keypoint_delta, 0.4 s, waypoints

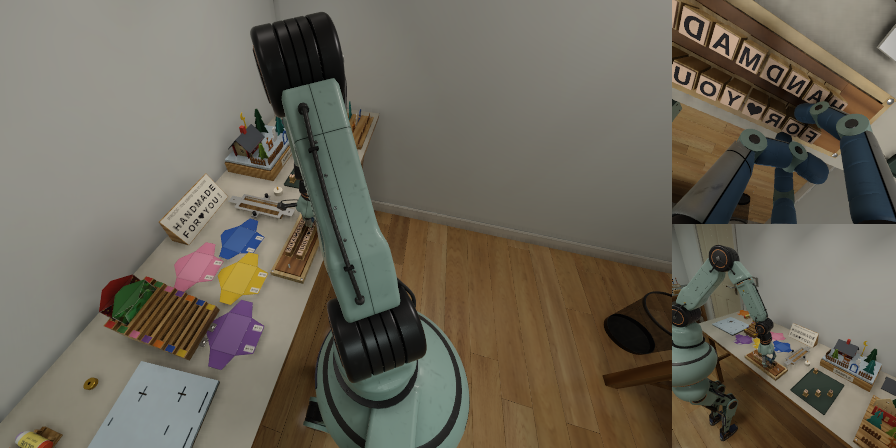R -80 675 548, -5 100 1, 29 0 96, 31, tips 0 29 102, 17 11 147, -20 11 147. Base. Head -73 51. Camera 728, 0 77 64, 100 0 0

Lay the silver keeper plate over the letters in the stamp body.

R500495500501500504499500496t500500500i500499500m499501500 B500500500 E500500
